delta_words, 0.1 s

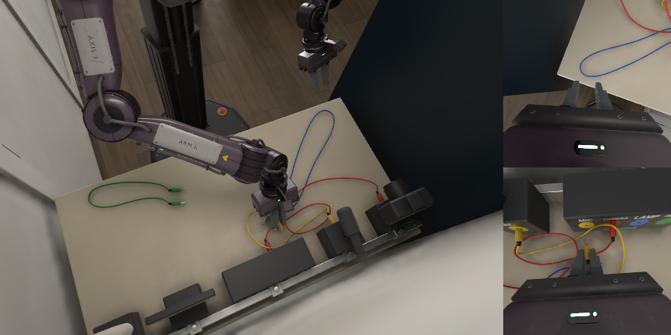R 143 916 215, 22 87 -45, -90 0 -44, 10. L 279 870 632, 32 86 -39, -78 0 -63, 30. Base. Camera 975, 7 92 37, 100 -8 0

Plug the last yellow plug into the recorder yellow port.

R right 5 down 1 near 12 cw 2 close 10 L right 0 B500500500
